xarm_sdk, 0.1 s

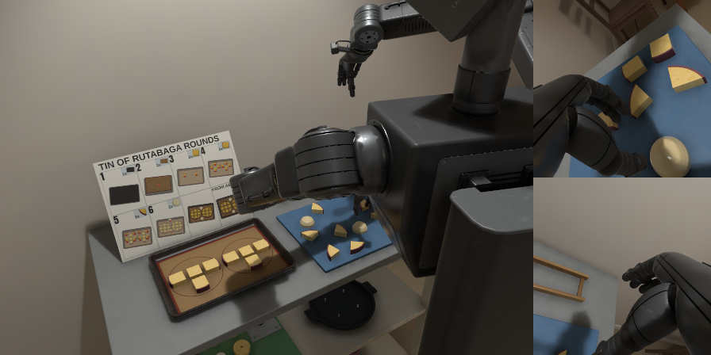R 568 21 430, 0 0 -100, 100 0 0, 81, tips 13 -10 103, 18 89 104, 3 90 105, -11 90 102, -24 88 86. L 488 -22 76, 0 1 -100, -55 83 1, 45, tips 12 -11 105, 20 -68 106, 5 -68 106, -9 -34 55, -18 -33 50. Base. Camera -439 359 781, 85 -9 -51, -14 -99 -6
right.set_servo_cartesian([568.0, 21.0, 429.7, -179.9, 0.1, 90.0])
right.set_gripper_position(850)
right.move_thumb(12.5, -10.4, 103.3)
right.move_index(17.7, 89.0, 104.3)
right.move_middle(3.3, 89.6, 105.3)
right.move_ring(-10.5, 89.9, 102.2)
right.move_little(-23.7, 87.8, 85.8)
left.set_servo_cartesian([487.9, -22.0, 75.9, 179.6, 0.0, -146.6])
left.set_gripper_position(471)
left.move_thumb(12.2, -10.5, 104.8)
left.move_index(19.9, -67.7, 105.6)
left.move_middle(5.3, -67.9, 105.8)
left.move_ring(-8.7, -34.1, 55.3)
left.move_little(-17.9, -33.3, 49.8)
base.move(0.0, 0.0, 0.0)

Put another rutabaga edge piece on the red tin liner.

left.set_servo_cartesian([510.4, -88.9, 71.1, 179.9, 0.3, -145.6])
left.set_gripper_position(476)
left.move_thumb(12.3, -10.4, 104.7)
left.move_index(19.9, -67.9, 105.6)
left.move_middle(5.3, -67.8, 105.8)
left.move_little(-17.6, -33.4, 49.9)
base.move(0.0, -0.1, 0.0)
